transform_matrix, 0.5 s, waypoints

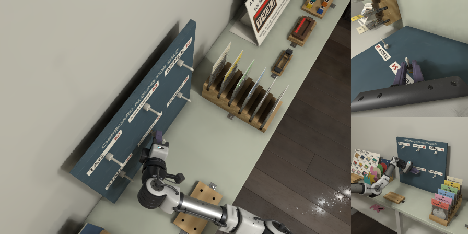R 1001 -48 185, 58 -64 -51, -9 57 -82, 17. Base. Camera 736 147 1162, 26 -27 -93, -73 -68 0
matrix: -0.811 -0.092 0.578 1.001 -0.520 0.565 -0.640 -0.048 -0.268 -0.820 -0.506 0.185; gripper: 0.017
base: 0.000 0.000 0.000

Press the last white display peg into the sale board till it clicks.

matrix: -0.810 -0.094 0.578 1.016 -0.521 0.566 -0.639 -0.045 -0.267 -0.819 -0.507 0.185; gripper: 0.000
